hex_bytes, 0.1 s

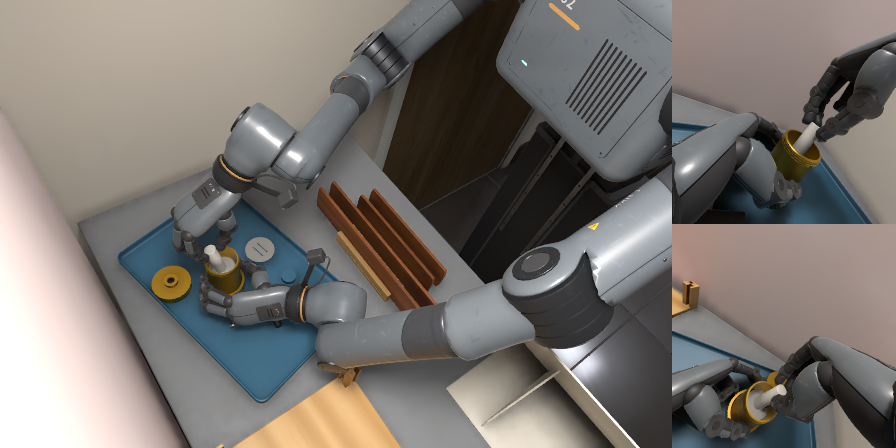R -121 706 420, 1 100 -2, -85 0 -53, 15, tips 16 28 124, 25 59 125, 6 59 125, -14 43 56. L -101 782 416, -59 37 72, 77 -1 63, 48, tips 16 -14 123, 26 -78 125, 6 -79 124, -14 -43 57. Base. Camera 832, 10 82 56, 99 -12 0

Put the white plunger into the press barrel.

76187E8658007EC6CBCF47FF7F380080180E80080080D800800800800800800800800800800A61800800800800800800800800800800800800800800800
